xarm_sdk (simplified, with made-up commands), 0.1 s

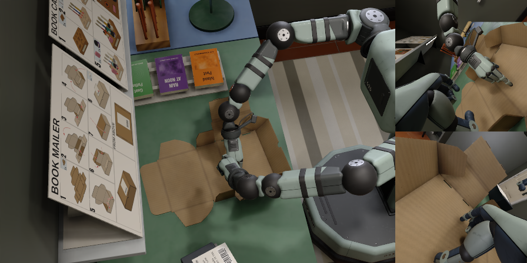R 573 6 13, 1 2 -100, 11 99 2, 52, tips 17 -7 103, 13 79 106, 5 37 63, -9 33 55. L 630 105 140, 20 -22 -96, -11 96 -24, 29, tips 13 -11 91, 13 -68 91, 6 -37 63, -8 -34 55. Base. Camera 802 930 1653, -6 -55 -83, -97 21 -7
right.set_servo_cartesian([572.6, 6.1, 13.3, 178.9, 0.2, 173.4])
right.set_gripper_position(549)
right.move_thumb(17.2, -6.6, 103.0)
right.move_index(13.0, 79.2, 106.3)
right.move_middle(4.9, 36.9, 62.8)
right.move_ring(-8.5, 33.4, 55.5)
left.set_servo_cartesian([630.5, 104.7, 139.7, -165.6, 9.5, -170.8])
left.set_gripper_position(305)
left.move_thumb(13.0, -10.6, 90.5)
left.move_index(13.2, -67.8, 91.2)
left.move_middle(5.5, -36.5, 62.7)
left.move_ring(-8.4, -34.1, 55.5)
base.move(0.0, 0.0, 0.0)

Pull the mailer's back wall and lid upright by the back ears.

right.set_servo_cartesian([570.2, 2.6, -6.0, 181.6, -0.3, 172.8])
right.set_gripper_position(532)
right.move_thumb(18.0, -6.0, 103.0)
right.move_index(12.0, 76.8, 106.3)
right.move_ring(-8.7, 33.2, 56.2)
left.set_servo_cartesian([653.9, 109.6, 127.1, -167.4, 11.8, -174.4])
left.move_thumb(13.0, -10.5, 90.5)
left.move_ring(-8.4, -34.2, 55.5)
